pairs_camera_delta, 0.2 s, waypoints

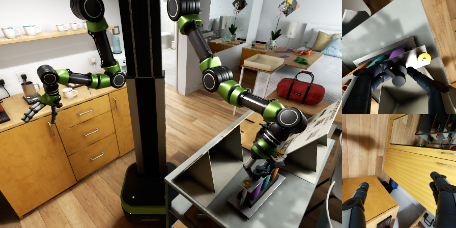R -643 30 988, -44 90 2, -29 -12 -95, 126, tips 0 -75 146, 12 74 147, -12 74 147. L 322 220 747, 2 85 53, -98 12 -16, 27, tips 0 24 145, 12 -20 146, -12 -19 146. Base. Camera 744, 0 -85 -53

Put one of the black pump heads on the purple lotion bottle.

R: rotation rx=+0.0 ry=+0.0 rz=+0.0 index index_x=+0 index_y=+0 index_z=+0 middle middle_x=+0 middle_y=+0 middle_z=+0 | L: position x=-1 y=+0 z=+0 rotation rx=+0.2 ry=-15.9 rz=-9.0 grip=+8 thumb thumb_x=+0 thumb_y=+4 thumb_z=+0 index index_x=+0 index_y=-4 index_z=+0 middle middle_x=+0 middle_y=-4 middle_z=+0 | base forward=+0 left=+0 turn_left=+0.0
